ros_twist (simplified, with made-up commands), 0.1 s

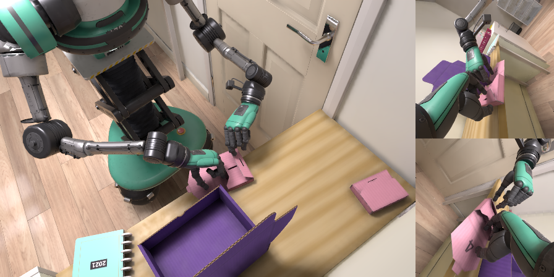R 593 -32 15, 48 -5 -87, 10 100 0, 28, tips 15 18 124, 14 77 126, 6 43 74, -10 41 66, -21 39 60. L 576 82 42, 48 -30 -83, -5 93 -37, 15, tips 15 -25 124, 15 -68 125, 6 -43 75, -9 -40 66, -22 -39 59. Base. Camera 909 -230 792, -47 30 -83, 64 77 -9

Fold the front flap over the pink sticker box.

right_twist: {linear: {x: 0.000, y: 0.000, z: 0.000}, angular: {x: 0.00, y: 0.00, z: 0.00}}
right_gripper: {position: 0.032}
right_thumb: {thumb_x: 0.000, thumb_y: 0.000, thumb_z: 0.000}
right_index: {index_x: 0.000, index_y: 0.000, index_z: 0.000}
right_middle: {middle_x: 0.000, middle_y: 0.000, middle_z: 0.000}
right_ring: {ring_x: 0.000, ring_y: 0.000, ring_z: 0.000}
right_little: {little_x: 0.000, little_y: 0.000, little_z: 0.000}
left_twist: {linear: {x: 0.109, y: -0.040, z: -0.007}, angular: {x: -0.16, y: 0.56, z: 0.40}}
left_gripper: {position: 0.016}
left_thumb: {thumb_x: 0.000, thumb_y: 0.000, thumb_z: 0.000}
left_index: {index_x: 0.000, index_y: 0.000, index_z: 0.000}
left_middle: {middle_x: 0.000, middle_y: 0.000, middle_z: 0.000}
left_ring: {ring_x: 0.000, ring_y: 0.000, ring_z: 0.000}
left_little: {little_x: 0.000, little_y: 0.000, little_z: 0.000}
cmd_vel: {linear: {x: 0.000, y: 0.000}, angular: {z: 0.00}}
